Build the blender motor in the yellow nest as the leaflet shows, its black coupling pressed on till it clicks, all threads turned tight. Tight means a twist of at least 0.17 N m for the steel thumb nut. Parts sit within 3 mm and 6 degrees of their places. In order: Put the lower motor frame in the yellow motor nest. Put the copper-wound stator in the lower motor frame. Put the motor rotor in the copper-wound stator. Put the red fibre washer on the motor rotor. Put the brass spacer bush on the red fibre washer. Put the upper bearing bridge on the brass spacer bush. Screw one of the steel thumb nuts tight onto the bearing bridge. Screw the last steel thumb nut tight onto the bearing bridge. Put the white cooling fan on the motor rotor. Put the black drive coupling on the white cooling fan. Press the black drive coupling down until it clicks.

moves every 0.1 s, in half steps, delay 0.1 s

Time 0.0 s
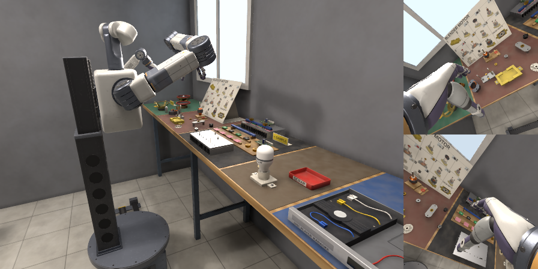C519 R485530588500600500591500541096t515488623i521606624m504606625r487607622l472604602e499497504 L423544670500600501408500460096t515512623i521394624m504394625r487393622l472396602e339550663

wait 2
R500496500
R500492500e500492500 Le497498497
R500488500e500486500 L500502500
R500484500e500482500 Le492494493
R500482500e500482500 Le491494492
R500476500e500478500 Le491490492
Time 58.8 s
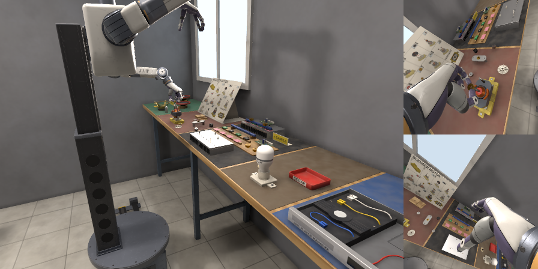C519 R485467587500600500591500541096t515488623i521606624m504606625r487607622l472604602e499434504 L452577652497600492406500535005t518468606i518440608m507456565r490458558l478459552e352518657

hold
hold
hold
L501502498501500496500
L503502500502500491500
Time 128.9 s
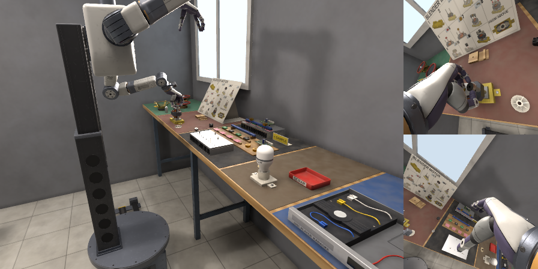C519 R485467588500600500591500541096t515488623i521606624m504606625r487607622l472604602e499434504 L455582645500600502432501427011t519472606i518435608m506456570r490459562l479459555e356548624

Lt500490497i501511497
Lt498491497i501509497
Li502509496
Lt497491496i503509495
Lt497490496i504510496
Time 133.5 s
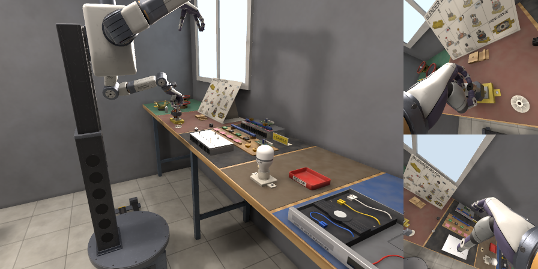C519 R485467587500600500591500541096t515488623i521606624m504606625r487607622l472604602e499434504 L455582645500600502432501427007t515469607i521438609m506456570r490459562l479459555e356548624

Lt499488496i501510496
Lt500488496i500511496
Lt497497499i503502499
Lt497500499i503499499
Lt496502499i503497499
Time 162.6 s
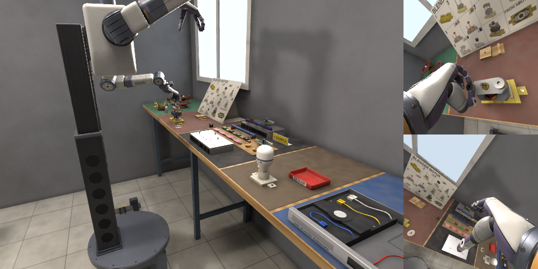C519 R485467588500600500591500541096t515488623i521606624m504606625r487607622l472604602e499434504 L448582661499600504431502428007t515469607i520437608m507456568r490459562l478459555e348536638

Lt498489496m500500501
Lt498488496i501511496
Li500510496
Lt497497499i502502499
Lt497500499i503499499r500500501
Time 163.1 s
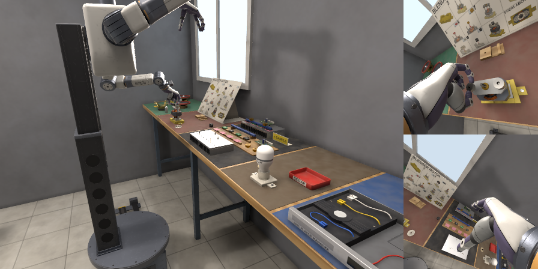C519 R485467587500600500591500541096t515488623i521606624m504606625r487607622l472604602e499434504 L448582661499600504431502428003t508466607i527440608m507456569r490459562l479459556e348536638

Lt497502500i503497500
Lt499502500i502497500
Lt504503500i497496500
Lt509504499i492495500
Lt511503500i489496500
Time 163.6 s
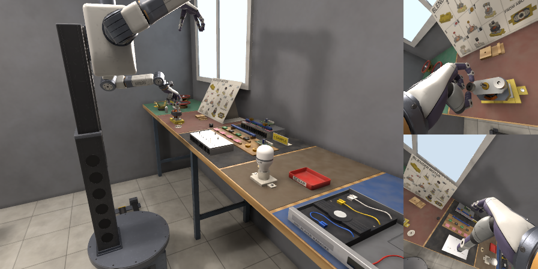C519 R485467588500600500591500541096t515488623i521606624m504606625r487607622l472604602e499434504 L448582661499600504431502428008t508469606i528436607m507456569r490459563l479460556e348536638

Lt509501500i492499500
Lt505497499i496504499
Lt502493498i500509498
Lt501490497i501511497
Lt498491497i501509497
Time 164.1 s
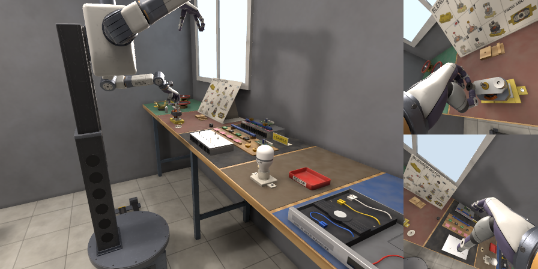C519 R485467588500600500591500541096t515488623i521606624m504606625r487607622l472604602e499434504 L448582661499600504431502428008t518469606i518437607m507456569r490459563l479460556e348536638

hold
Lt498491496i503509496
Lt497490496
Li503510496
Lt497489496i502510496
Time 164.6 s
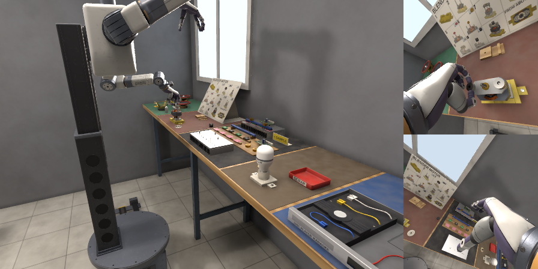C519 R485467588500600500591500541096t515488623i521606624m504606625r487607622l472604602e499434504 L448582661499600504431502428007t514469607i521437608m507456569r490459563l479460556e348536638

Lt498488496i502510496
Lt499488496i501511496
hold
Lt498499499i502501499
Lt497502499i503497500
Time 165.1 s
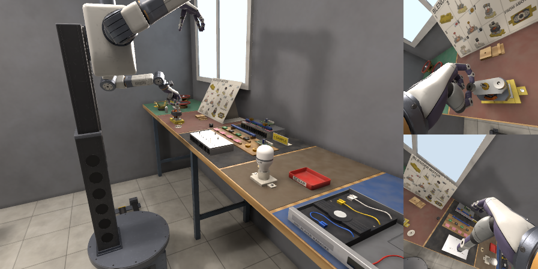C519 R485467587500600500591500541096t515488623i521606624m504606625r487607622l472604602e499434504 L448582661499600504431502428003t508466607i528441608m507456569r490459563l479460556e348536638

Li502496500
Lt501503500i499495500
Lt507503500i494495500
Lt511503500i490496500
Lt510502500i490498500
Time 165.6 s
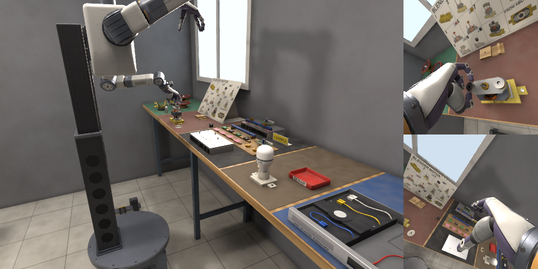C519 R485467588500600500591500541096t515488623i521606624m504606625r487607622l472604602e499434504 L448582661499600504431502428010t510470606i526434608m507456569r490459563l479460556e348536638

Lt506499499i494502499
Lt503494498i498507498
Lt501490497i500511497
Lt499491497i501510497
Li502509497
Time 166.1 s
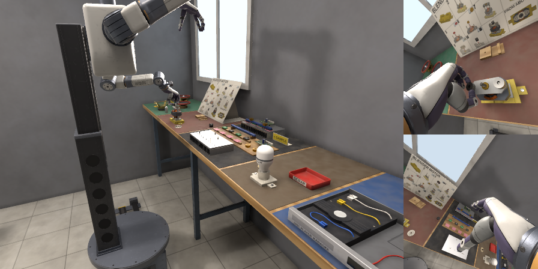C519 R485467588500600500591500541096t515488623i521606624m504606625r487607622l472604602e499434504 L448582661499600504431502428008t518469606i518437607m507456569r490459563l479460556e348536638

Lt498491497
Li503509496
Lt497490496i503509496
Lt497489496i503510496
Lt498489496i503510496
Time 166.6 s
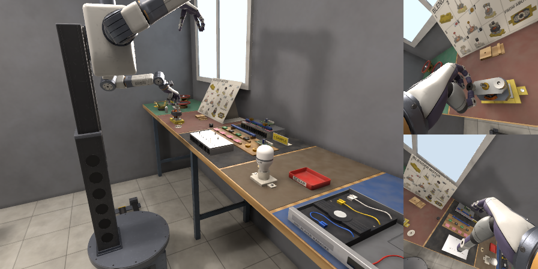C519 R485467588500600500591500541096t515488623i521606624m504606625r487607622l472604602e499434504 L448582661499600504431502428007t514469606i521438608m507456569r490459563l479460556e348536638

Lt499488496i502510496
Lt500488496i500510496
Lt498498500i502502500
Lt497501499i502499500
Lt497502499i503497500
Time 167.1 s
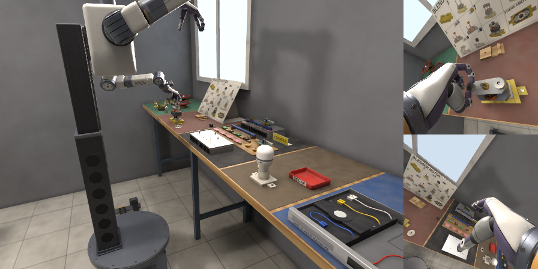C519 R485467587500600500591500541096t515488623i521606624m504606625r487607622l472604602e499434504 L448582661499600504431502428003t507466607i529441607m507456569r490459563l479460556e348536638

Lt499503500i500496500
Lt505503500i496495500
Lt510504500i491495500
Lt511503500i489496500
Lt508500500i493500500
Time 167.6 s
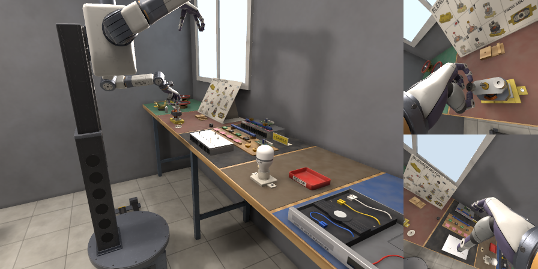C519 R485467588500600500591500541096t515488623i521606624m504606625r487607622l472604602e499434504 L448582661499600504431502428011t513471606i523434608m507456569r490459563l479460556e348536638

Lt504496499i497505499
Lt501492497i500510497
Lt501490497i501511497
Lt499491497
Lt498491497i502509497
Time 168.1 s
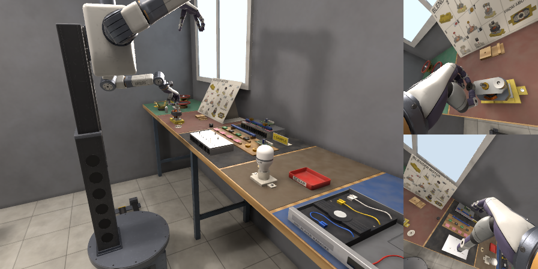C519 R485467588500600500591500541096t515488623i521606624m504606625r487607622l472604602e499434504 L448582661499600504431502428008t518470606i518437607m507456569r490459563l479460556e348536638

Lt498490497i503509496
Lt497490496
Li503510496
Lt498489496i503510496
Lt499488496i502511496
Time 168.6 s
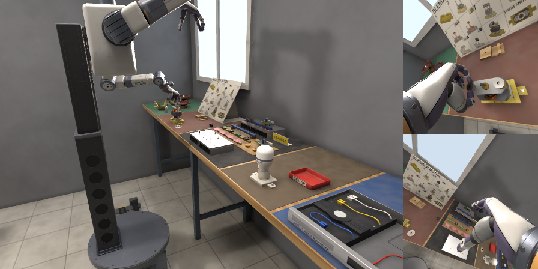C519 R485467587500600500591500541096t515488623i521606624m504606625r487607622l472604602e499434504 L448582661499600504431502428006t512468607i523438608m507456569r490459563l479460556e348536638

Lt500488496
hold
Lt498500499i502500499
Lt497502499i504497499
Lt498503499i503497499
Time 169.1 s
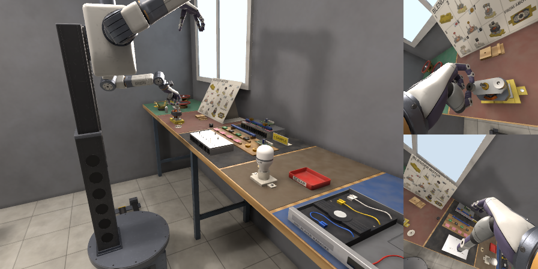C519 R485467587500600500591500541096t515488623i521606624m504606625r487607622l472604602e499434504 L448582661499600504431502428003t507466606i528440607m507456569r490459563l479460556e348536638

Lt502503500i498495500
Lt508504500i493495500
Lt511503500i489496500
Lt510502500i491499500
Lt505498499i495503499
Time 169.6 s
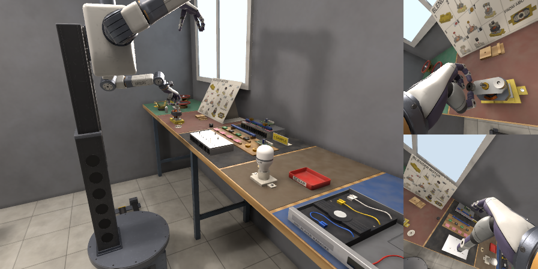C519 R485467588500600500591500541096t515488623i521606624m504606625r487607622l472604602e499434504 L448582661499600504431502428012t515471606i521433607m507456569r490459563l479460556e348536638

Lt502493498i499508498
Lt501490497i501511497
Lt499491498
Li502509497
Lt498491497
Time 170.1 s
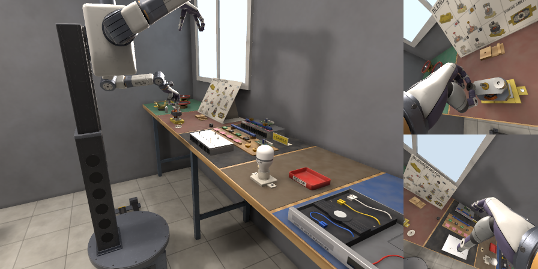C519 R485467588500600500591500541096t515488623i521606624m504606625r487607622l472604602e499434504 L448582661499600504431502428008t517469606i518437607m507456569r490459563l479460556e348536638

Lt497491496i503509496
Lt497490496i503510496
Lt497489496i503510496
Lt498488496i502510496
Li500510496
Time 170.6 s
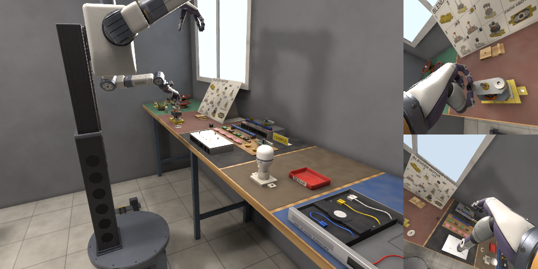C519 R485467587500600500591500541096t515488623i521606624m504606625r487607622l472604602e499434504 L448582661499600504431502428006t511468607i524438608m507456569r490459563l479460556e348536638

Lt501488496i499510496
Lt498498499i502502500
Lt497501499i504499500
Lt497503499i503497500
Lt500503500i500496500
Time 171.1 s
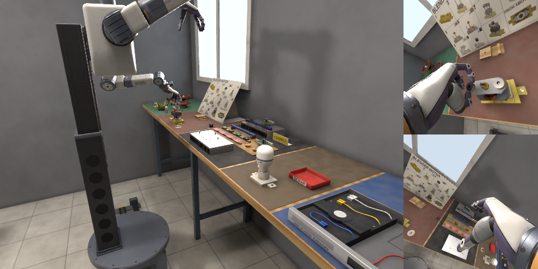C519 R485467587500600500591500541096t515488623i521606624m504606625r487607622l472604602e499434504 L448582661499600504431502428004t506467606i530440608m507456569r490459563l479460556e348536638

Lt506503500i495495500
Lt511503500i490495500
Lt511503500i490497500
Lt507500499i493501499
L500500500t503495499i498506499
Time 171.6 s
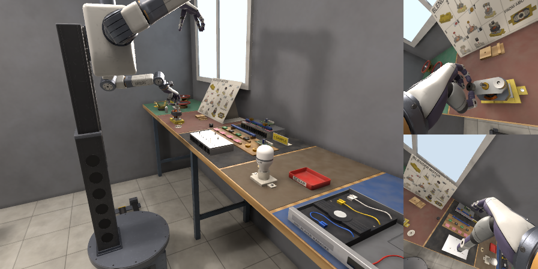C519 R485467588500600500591500541096t515488623i521606624m504606625r487607622l472604602e499434504 L448582661499600504431502428012t517472606i520433607m507456569r490459563l479460556e348536638

Lt501491498i500510498
Lt499490498i501510497
hold
Lt498491497i502509496
Lt498491496i503509496
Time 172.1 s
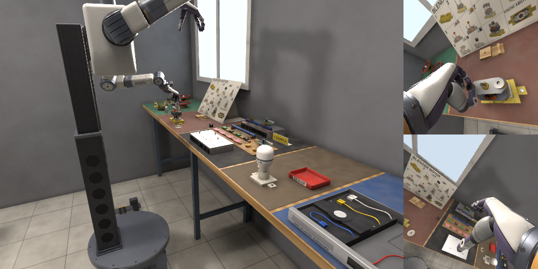C519 R485467587500600500591500541096t515488623i521606624m504606625r487607622l472604602e499434504 L448582661499600504431502428007t517469607i518437608m507456569r490459563l479460556e348536638

Lt497490496i504510496
Lt497490496
Lt498489496i503510496
Lt498488496i501511496
hold
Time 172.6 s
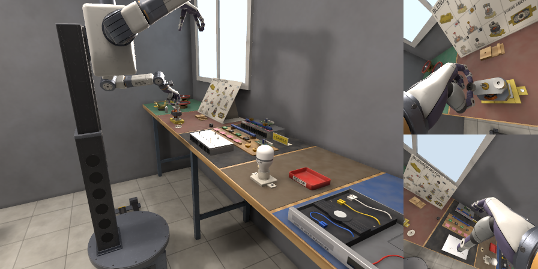C519 R485467587500600500591500541096t515488623i521606624m504606625r487607622l472604602e499434504 L448582661499600504431502428006t511468607i525438608m507456569r490459563l479460556e348536638

Lt498498499i502502499
Lt497500499i503500499
Lt496502499i503497499
Lt498502500
Lt504503500i497495500
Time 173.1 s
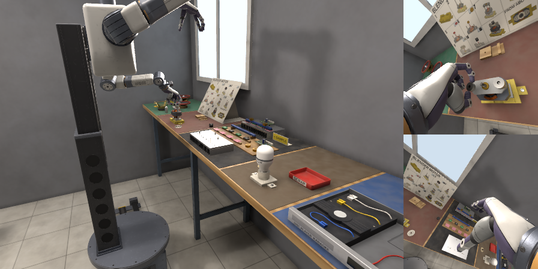C519 R485467588500600500591500541096t515488623i521606624m504606625r487607622l472604602e499434504 L448582661499600504431502428005t505468606i530438607m507456569r490459563l479460556e348536638

Lt510503500i492495501
Lt512503500i489496501
Lt509501500i492499500
Lt504497499i496505499
Lt501493498i499510497
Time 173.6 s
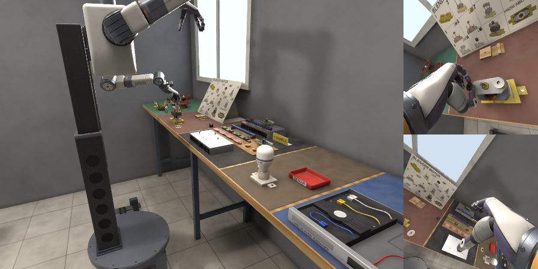C519 R485467588500600500591500541096t515488623i521606624m504606625r487607622l472604602e499434504 L448582661499600504431502428011t518471606i519433608m507456569r490459563l479460556e348536638

Lt501490497i501511497
Lt499491497i502509497
hold
Lt498491496i503509496
Lt498490496
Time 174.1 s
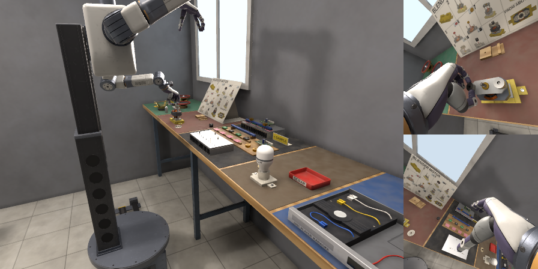C519 R485467588500600500591500541096t515488623i521606624m504606625r487607622l472604602e499434504 L448582661499600504431502428007t517469606i519437608m507456569r490459563l479460556e348536638

Lt497490496i503510496
Lt498489496i502510496
Lt498489496i501510496
Lt500488496i500510496
Li499510496
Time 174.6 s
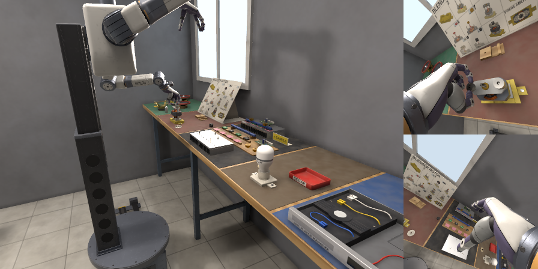C519 R485467587500600500591500541096t515488623i521606624m504606625r487607622l472604602e499434504 L448582661499600504431502428005t510467607i525439608m507456569r490459563l479460556e348536638

Lt498499499i503501499
Lt496502499i503498499
Li503497500
Lt501503500i499496500
Lt507503500i493495500
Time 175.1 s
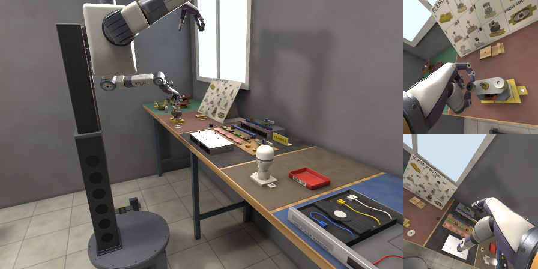C519 R485467588500600500591500541096t515488623i521606624m504606625r487607622l472604602e499434504 L448582661499600504431502428006t505468606i530438607m507456569r490459563l479460556e348536638

Lt511504500i489495500
Lt510503500i490497500
Lt507499500i495502500
Lt503494499i499508499
Lt501490497i501511497
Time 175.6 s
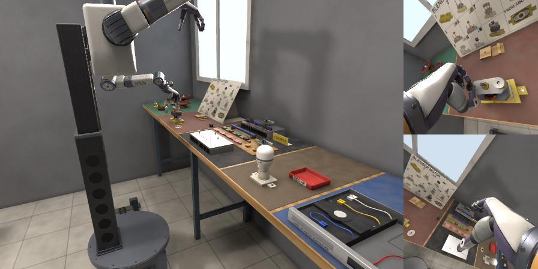C519 R485467588500600500591500541096t515488623i521606624m504606625r487607622l472604602e499434504 L448582661499600504431502428011t518471606i518434607m507456569r490459563l479460556e348536638

Lt499491497i501510497
hold
Lt498491497i502509496
Lt497491497i503509496
Lt497490496i504510495
Lt497489496
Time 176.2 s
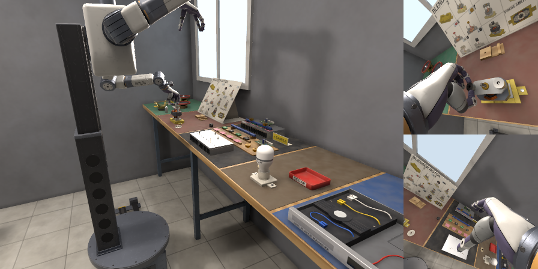C519 R485467587500600500591500541096t515488623i521606624m504606625r487607622l472604602e499434504 L448582661499600504431502428007t515469607i520437608m507456569r490459563l479460556e348536638

Lt498489496i502511496
Lt499489496i501511496
Lt500488496
Lt498498499i502502499
Lt497501499i503499499
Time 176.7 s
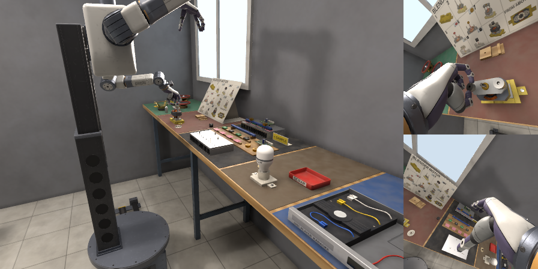C519 R485467587500600500591500541096t515488623i521606624m504606625r487607622l472604602e499434504 L448582661499600504431502428003t507466607i527440608m507456569r490459563l479460556e348536638

Lt497503500i503497500
Lt500503500i501496500
Lt505503500i496495500
Lt510503500i491495500
Lt511503500i489497500
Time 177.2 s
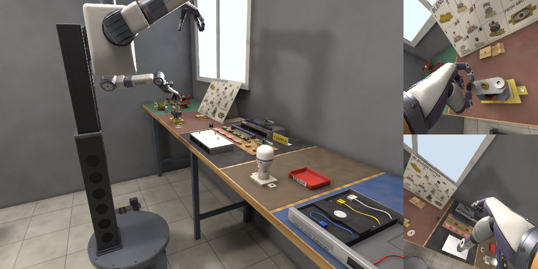C519 R485467588500600500591500541096t515488623i521606624m504606625r487607622l472604602e499434504 L448582661499600504431502428009t509470606i527435607m507456569r490459563l479460556e348536638

Lt508500500i493500500
Lt504496499i497505499
Lt501491497i500510497
Lt501490497i501511497
Lt499491497
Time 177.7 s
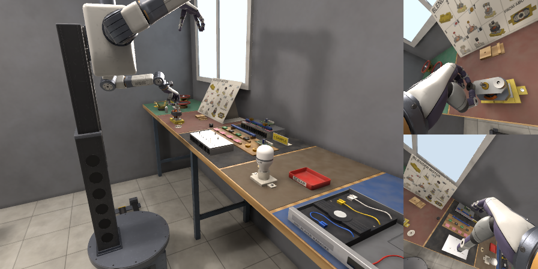C519 R485467588500600500591500541096t515488623i521606624m504606625r487607622l472604602e499434504 L448582661499600504431502428008t518469606i518437607m507456569r490459563l479460556e348536638

Lt498491497i502509497
L500502500t497491496i503509496
Lt497490496
Lt497490496i503510496
Lt498489496i503510496
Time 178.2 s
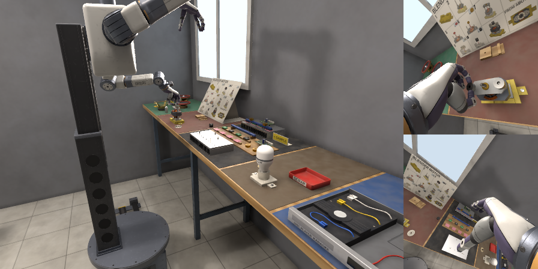C519 R485467588500600500591500541096t515488623i521606624m504606625r487607622l472604602e499434504 L448582661499600504431502428007t514468607i521437608m507456569r490459563l479460556e348536638

Lt498488496i502511496
hold
Li498510496
Lt498500499i502500500
Lt496502499i503497500
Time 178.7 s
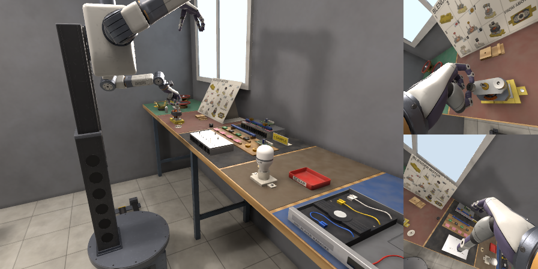C519 R485467587500600500591500541096t515488623i521606624m504606625r487607622l472604602e499434504 L448582661499600504431502428003t507466607i528441608m507456569r490459563l479460556e348536638

Lt498503500
Lt502503500i498495500
Lt509503500i493495500
Lt511503500i489496500
Lt510502499i491499499
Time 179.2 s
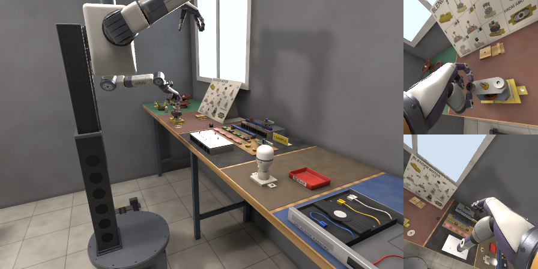C519 R485467588500600500591500541096t515488623i521606624m504606625r487607622l472604602e499434504 L448582661499600504431502428010t511470606i525434608m507456569r490459563l479460556e348536638

Lt505498499i495503499
Lt502493498i499508498
Lt501490497i501511497
Lt499491498i502510497
hold
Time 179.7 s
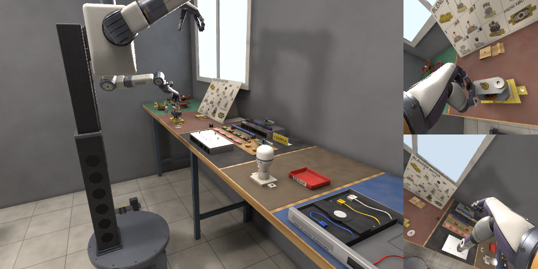C519 R485467588500600500591500541096t515488623i521606624m504606625r487607622l472604602e499434504 L448582661499600504431502428008t518469606i518437607m507456569r490459563l479460556e348536638

Lt498491497
Lt498491496i503509496
Lt497490496i503510496
Lt497489496i503510496
Li501510496
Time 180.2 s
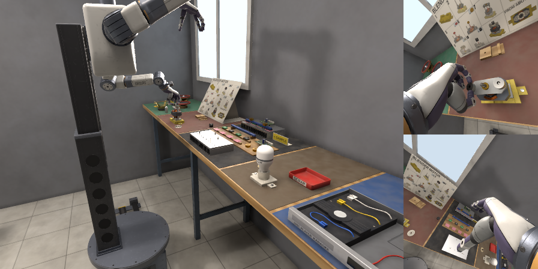C519 R485467588500600500591500541096t515488623i521606624m504606625r487607622l472604602e499434504 L448582661499600504431502428006t513468607i522438608m507456569r490459563l479460556e348536638

Lt499488496i500511496
hold
Lt497498499i503502499
Lt497501499i504499499
Lt497502499i504497499
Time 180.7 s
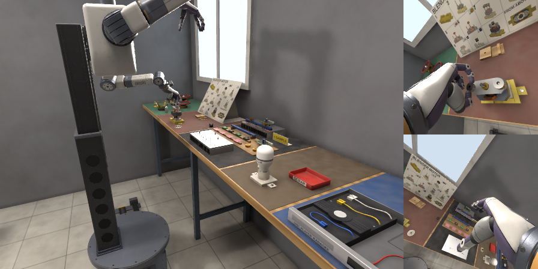C519 R485467587500600500591500541096t515488623i521606624m504606625r487607622l472604602e499434504 L448582661499600504431502428003t507466607i528440608m507456569r490459563l479460556e348536638

Lt500503500i500496500
Lt506503500i495495500
Lt510504500i490495500
Lt511503500i490497500
Lt507500500i493501500
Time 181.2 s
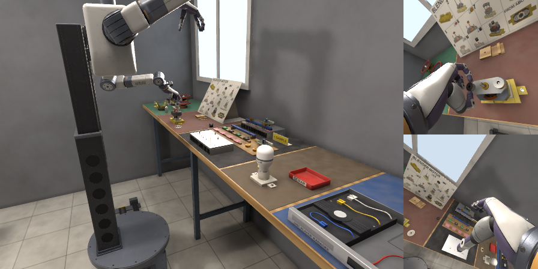C519 R485467588500600500591500541096t515488623i521606624m504606625r487607622l472604602e499434504 L448582661499600504431502428011t513471606i523433607m507456569r490459563l479460556e348536638

Lt503495499i497507499
Lt501491497i500511497
Lt499490497i502510497
hold
Lt498491497i502509496
